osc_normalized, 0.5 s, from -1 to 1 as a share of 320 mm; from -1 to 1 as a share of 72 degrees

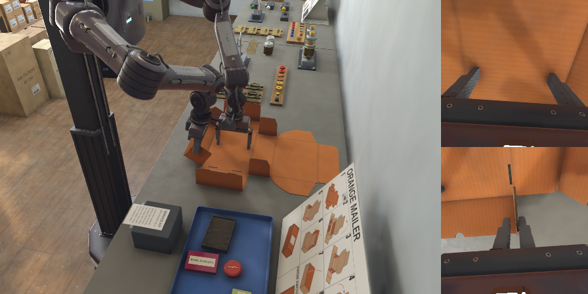R 369 -127 82, -14 0 -99, 0 -100 0, 13. L 475 17 15, 0 0 -100, -100 0 0, 110. Base. Camera 656 -1054 851, -17 77 -62, 98 22 1

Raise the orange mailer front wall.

[0.004, 0.000, 0.000, 0.002, 0.000, 0.001, 1.00, 0.000, 0.000, 0.000, 0.000, 0.000, 0.000, -1.00, 0.000, 0.000, 0.000]
